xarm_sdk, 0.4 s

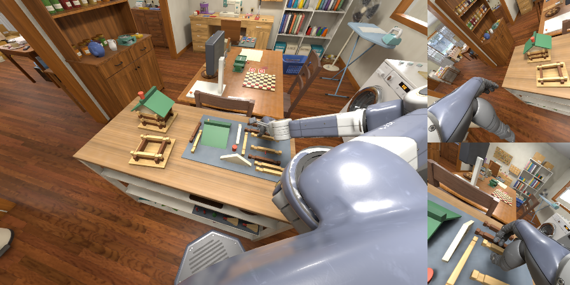R 429 -482 107, 25 0 -97, 69 -71 17, 23, tips 15 28 124, 24 66 125, 6 66 126, -10 40 66, -22 39 60. L 465 305 428, 0 0 -100, -100 0 0, 96, tips 15 12 123, 21 -106 124, 4 -106 125, -13 -107 122, -28 -104 102. Base. Head -28 51. Camera 99 -37 646, 55 -30 -78, -47 -88 0
right.set_servo_cartesian([429.1, -482.5, 106.9, 169.9, -10.0, 45.9])
right.set_gripper_position(202)
right.move_thumb(15.2, 27.9, 124.4)
right.move_index(24.1, 65.9, 125.3)
right.move_middle(6.1, 65.6, 125.6)
right.move_ring(-9.7, 40.2, 65.8)
right.move_little(-21.5, 39.1, 59.7)
left.set_servo_cartesian([464.6, 304.6, 427.6, 179.9, -0.1, -90.0])
left.set_gripper_position(850)
left.move_thumb(15.1, 12.0, 123.1)
left.move_index(21.1, -105.7, 124.2)
left.move_middle(4.0, -106.2, 125.3)
left.move_ring(-12.5, -106.9, 121.6)
left.move_little(-28.1, -104.4, 102.2)
base.move(0.0, 0.0, 0.0)
head.move(-28.2, 51.3)

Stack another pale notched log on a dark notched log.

right.set_servo_cartesian([428.3, -552.7, 76.0, 169.1, -10.8, 45.5])
right.set_gripper_position(200)
right.move_thumb(14.5, 28.0, 124.4)
right.move_index(24.1, 65.1, 125.3)
right.move_middle(6.0, 65.0, 125.5)
right.move_ring(-9.8, 40.3, 65.9)
right.move_little(-21.4, 39.1, 59.7)
left.set_servo_cartesian([464.9, 304.7, 427.6, 179.9, -0.1, -90.0])
base.move(-0.1, 0.1, 0.0)
head.move(-28.1, 51.2)
